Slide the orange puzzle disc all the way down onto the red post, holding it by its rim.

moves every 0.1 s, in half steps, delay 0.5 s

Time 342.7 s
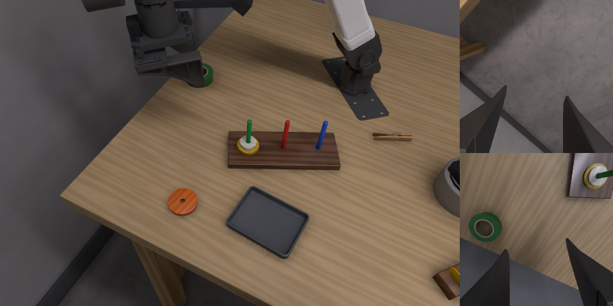C552 R487607381502600500523499403075 L522609237501600501523500403075

hold
R498500493502504501500
R497500480500510503500
R493502465501518506500
R493504452502526507500
R493506442503532510500
R493508435504538511500
R492512430504540511500
R491514428504542511500
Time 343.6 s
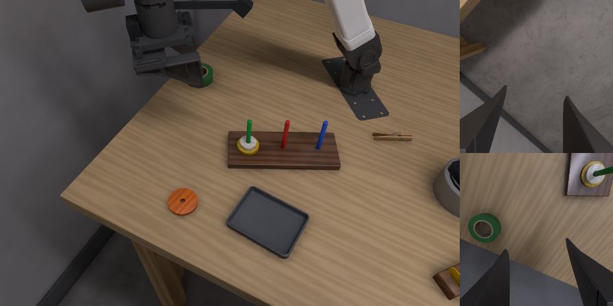C552 R487607379501600500520500402075 L522609237501600501523500403075

R491514428502542511500
R492514430503542512500
R492516430503542512500
R494520428504542511500
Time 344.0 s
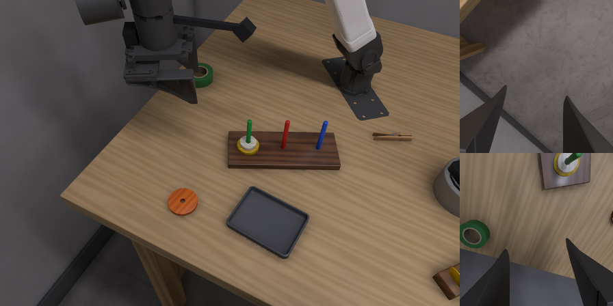C552 R486608368495600503498503400075 L522609237501600501523500403075

R494522431503542510500
R494522431503542510500
R496524432504542511500
R496526432504540511500
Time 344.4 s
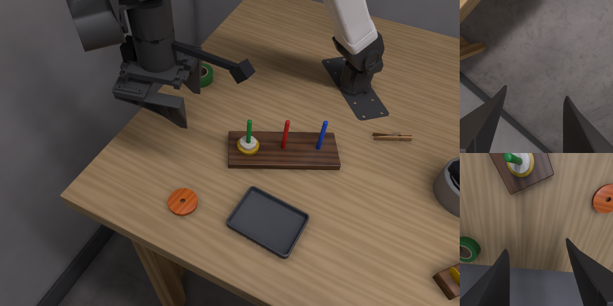C552 R485611356490599506473504404075 L522609237501600501523500403075

R496528435504540511500
R495528439503538510500
R497526448504534508500
R497526458502530507500
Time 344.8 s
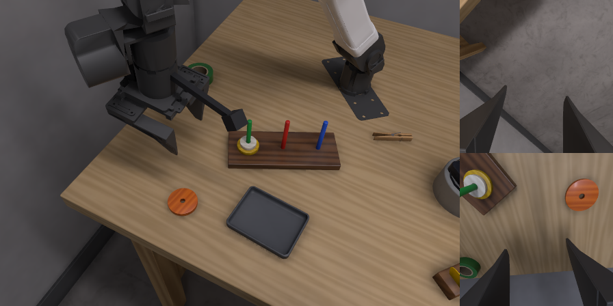C552 R484614345487598511450503414075 L522609237501600501523500403075

R498526469504522505500
R503524482503516502500
R503520490504510501500
hold
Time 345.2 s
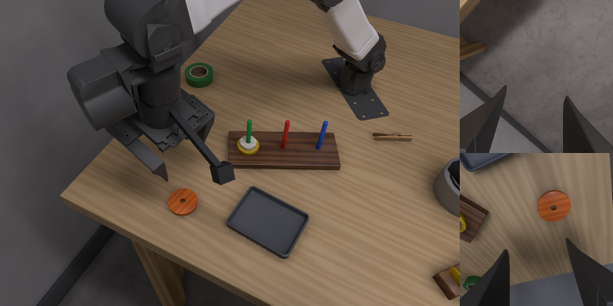C552 R483618336484597516433501425075 L522609237501600501523500403075

hold
hold
R500520490499500502490
R500536483496502505500
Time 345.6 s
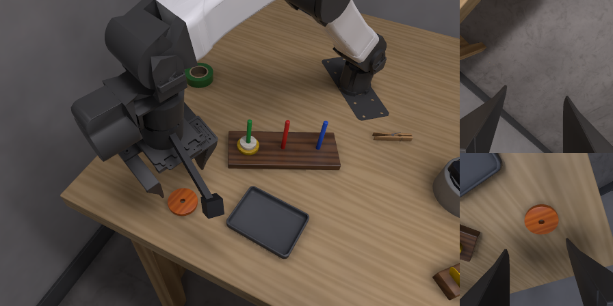C552 R483622330484597520424500435075 L522609237501600501523500403075

R500548483494502505500
R502544491494502505500
R501530496
R502516494495500506500
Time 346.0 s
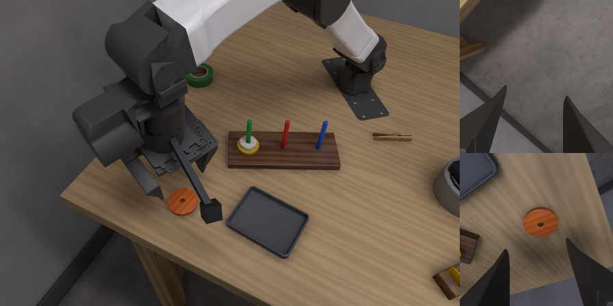C552 R483623330484597520423500436075 L522609237501600501523500403075

hold
hold
hold
R501500498500500500479
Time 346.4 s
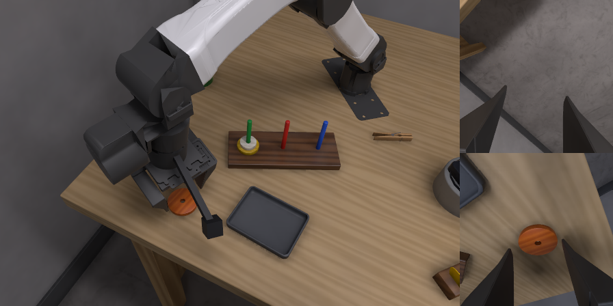C552 R483631328482597518423497437065 L522609237501600501523500403075

hold
hold
hold
hold
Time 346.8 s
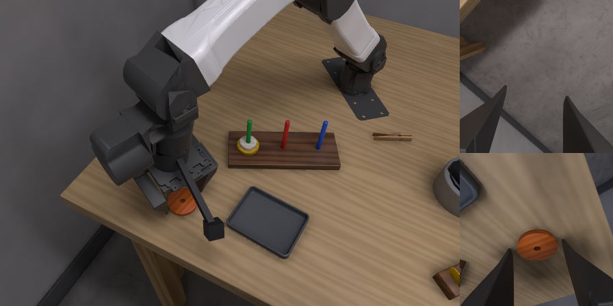C552 R482632328480597516423494437065 L522609237501600501523500403075

R501500498500500500493
hold
R502500497500500500504
hold
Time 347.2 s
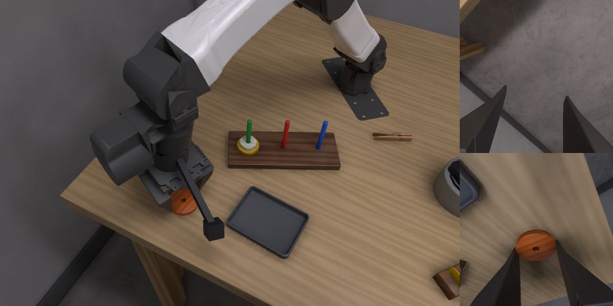C552 R482632328480597516423494437049 L522609237501600501523500403075

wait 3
R501478498499494502500
R501454498499488502500
R513426502499480502500
R527406510499476502500
R549402531499472502500
R568408546502468501500
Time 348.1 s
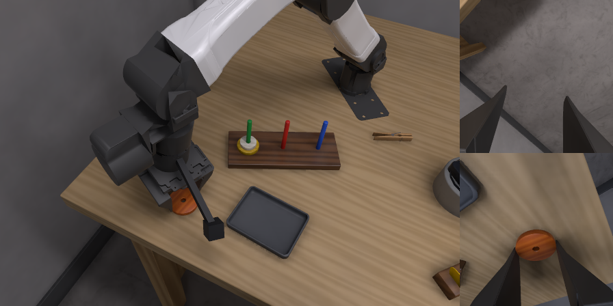C552 R482632328480597516423494437049 L522609237501600501523500403075

R588426560502466501500
R597446567502466501500
R604462572500466500500
R604474572500466500500
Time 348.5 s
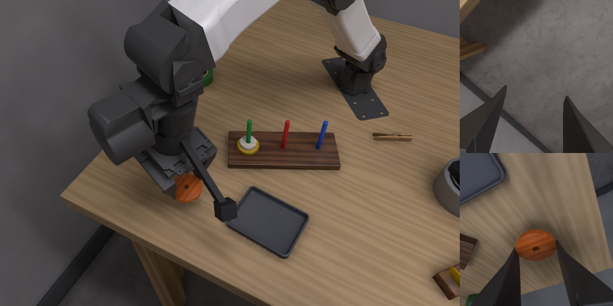C552 R486619330477596514432494427049 L522609237501600501523500403075

R600482569499468502500
R594490565500468503500
R582498558500472503500
R567502547500478500500
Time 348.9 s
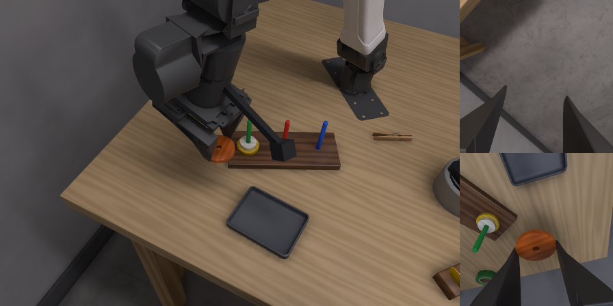C552 R502607340474596510447495415049 L522609237501600501523500403075

R551506535500484500500
R533506522499488502500
R522504511
hold
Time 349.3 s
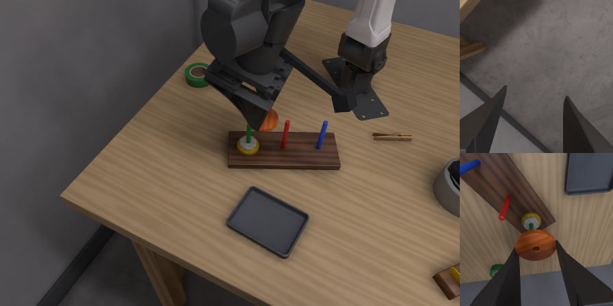C552 R516605351473596506462495408049 L522609237501600501523500403075

hold
hold
R502510487
R501518478
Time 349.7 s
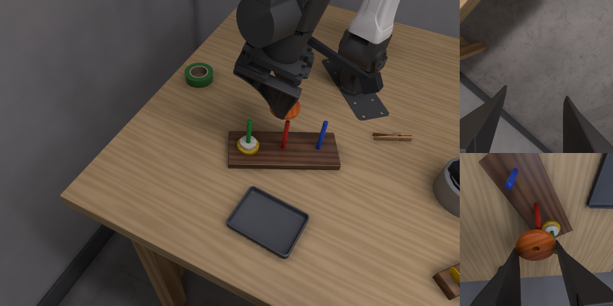C552 R525606357472596504470495405049 L522609237501600501523500403075

R503522480500498500500
R501520488
R501516496
hold
R500508500
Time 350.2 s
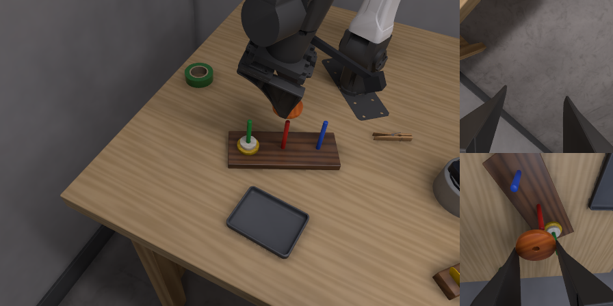C552 R526607356472596503471495405049 L522609237501600501523500403075

hold
hold
hold
R501506498
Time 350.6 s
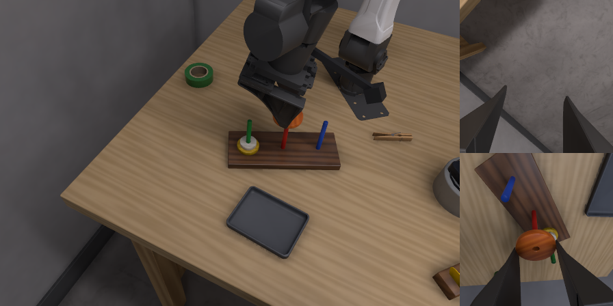C552 R526609354472596503471495404049 L522609237501600501523500403075

R504508498
R504510498
R501512498
R500518500
R501522498
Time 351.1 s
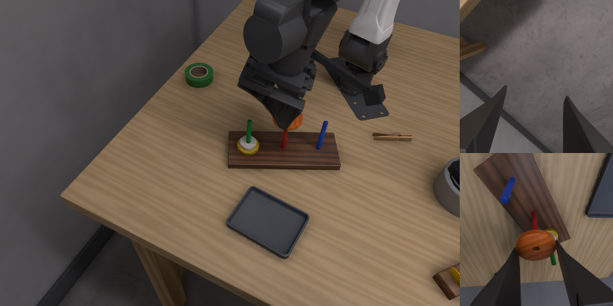C552 R526610354472596503471495404049 L522609237501600501523500403075

hold
R500512500
hold
hold
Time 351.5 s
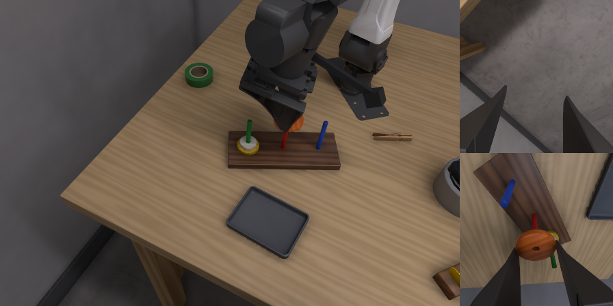C552 R526611354472596503471495404049 L522609237501600501523500403075

R501516498
R500530500
R500544500
R500552500
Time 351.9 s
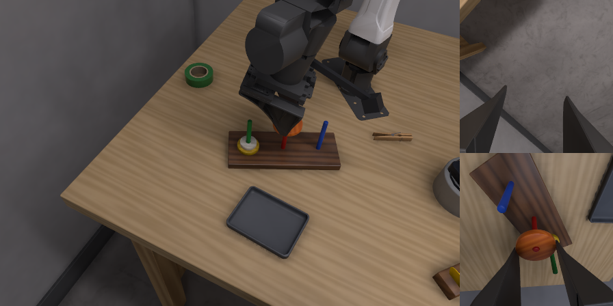C552 R526613354472596503471494404049 L522609237501600501523500403075

R500554500
R500552500
R500544500
R500536500
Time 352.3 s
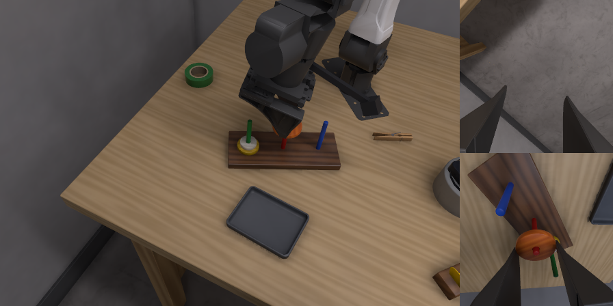C552 R526615354472596503471495404049 L522609237501600501523500403075

R499526502
R502518501
R502512501
hold
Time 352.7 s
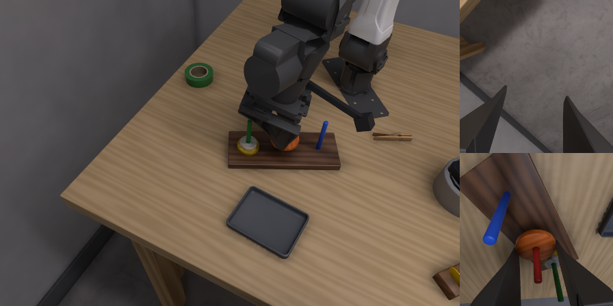C552 R526625354472596503471495404049 L522609237501600501523500403075

hold
R500504497499500502511
R498498496
R497492498
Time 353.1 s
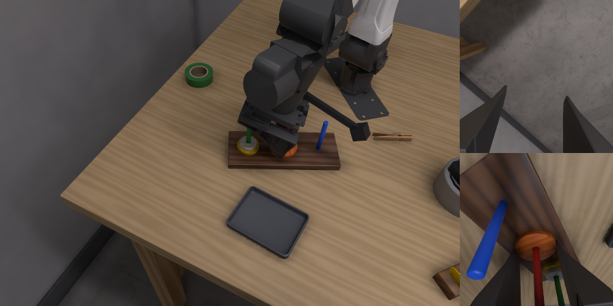C552 R526628354472596503471495404049 L522609237501600501523500403075

R497480498
R496454495498500503500
R495426494
R495404496
R500394500
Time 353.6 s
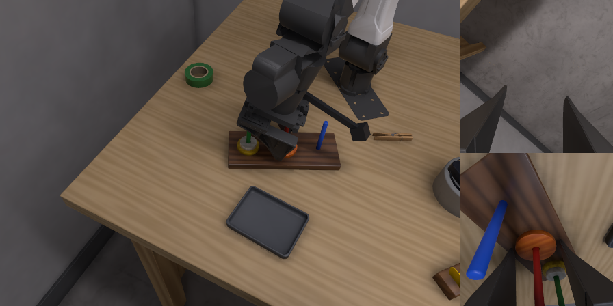C552 R526628354471596503471494404060 L522609237501600501523500403075

R508402506
R514418515
R523444529501500498500
R532466541503500500500
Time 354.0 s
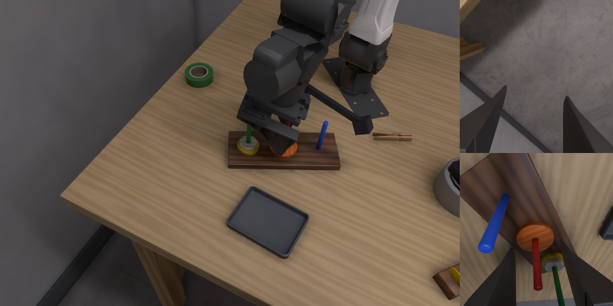C552 R526622353471596503471494404060 L522609237501600501523500403075

R533480539
R527488535
R518496523
hold
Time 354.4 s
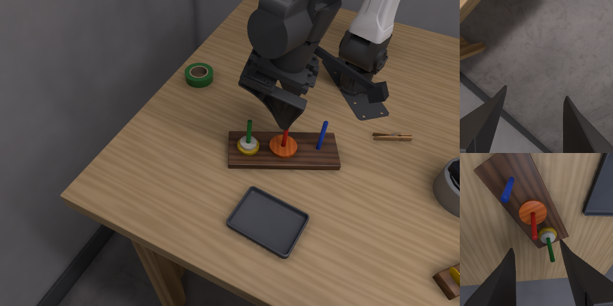C552 R527606354471596502471493404060 L522609237501600501523500403075

hold
hold
hold
hold
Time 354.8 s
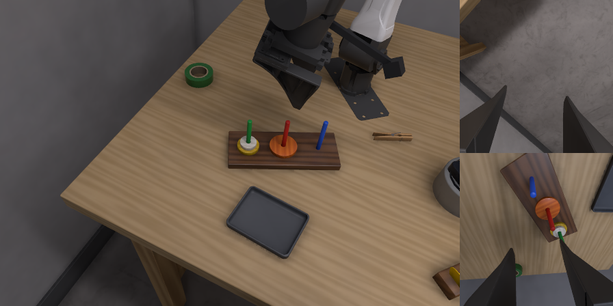C552 R532602360471596503471494404060 L522609237501600501523500403075

hold
hold
hold
hold
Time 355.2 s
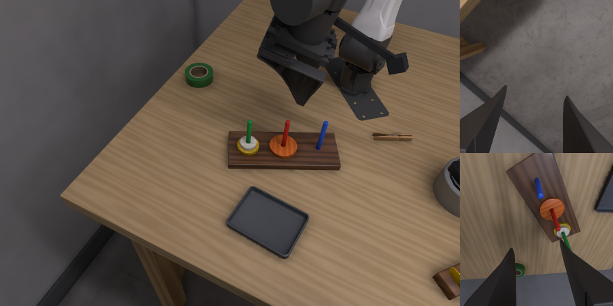C552 R533602361471596503471494404060 L522609237501600501523500403075

hold
hold
hold
hold
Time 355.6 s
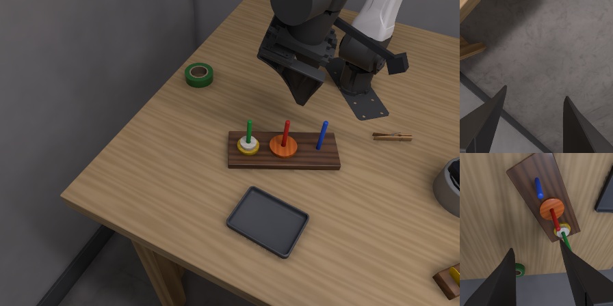C552 R533602361471596503471494404060 L522609237501600501523500403075

hold
hold
hold
hold
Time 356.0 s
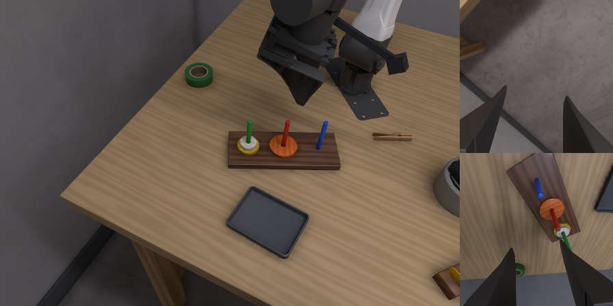C552 R533602361471596503471494404060 L522609237501600501523500403075

done
